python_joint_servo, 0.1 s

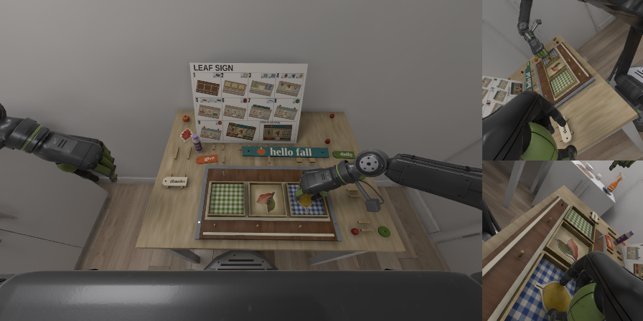R joints 62 71 -93 115 104 -42 -62, 327 -213 838, 0 2 -100, 2 100 2, 23, tips 15 20 124, 15 73 125, 7 43 65, -10 41 58, -21 41 53. L joints 30 94 -36 112 127 -73 -78, 315 352 996, 0 0 -100, 1 100 0, 19, tips 15 -23 124, 15 -70 125, 6 -44 75, -10 -40 66, -21 -39 60. Torso joints 450. Base. Head 0 56. Camera 92 1 1407, 56 0 -83, 0 -100 0
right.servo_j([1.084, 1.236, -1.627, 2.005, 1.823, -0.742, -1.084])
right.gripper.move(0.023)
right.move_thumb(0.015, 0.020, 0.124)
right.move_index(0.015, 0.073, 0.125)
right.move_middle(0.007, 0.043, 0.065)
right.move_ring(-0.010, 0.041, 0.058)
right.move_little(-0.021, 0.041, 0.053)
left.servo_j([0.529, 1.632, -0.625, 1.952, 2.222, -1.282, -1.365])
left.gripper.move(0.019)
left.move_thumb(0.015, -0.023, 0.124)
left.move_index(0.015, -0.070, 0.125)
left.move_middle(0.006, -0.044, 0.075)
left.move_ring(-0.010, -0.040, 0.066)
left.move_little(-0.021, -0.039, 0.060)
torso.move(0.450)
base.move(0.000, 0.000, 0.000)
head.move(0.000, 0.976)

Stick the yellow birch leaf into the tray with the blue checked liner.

right.servo_j([1.078, 1.235, -1.628, 1.997, 1.831, -0.740, -1.095])
right.gripper.move(0.028)
right.move_thumb(0.015, 0.017, 0.124)
right.move_index(0.015, 0.078, 0.125)
right.move_middle(0.007, 0.043, 0.071)
right.move_ring(-0.010, 0.040, 0.064)
right.move_little(-0.021, 0.040, 0.059)
left.servo_j([0.529, 1.632, -0.624, 1.951, 2.222, -1.283, -1.363])
left.move_index(0.014, -0.070, 0.125)
left.move_ring(-0.010, -0.040, 0.067)
head.move(0.002, 0.977)
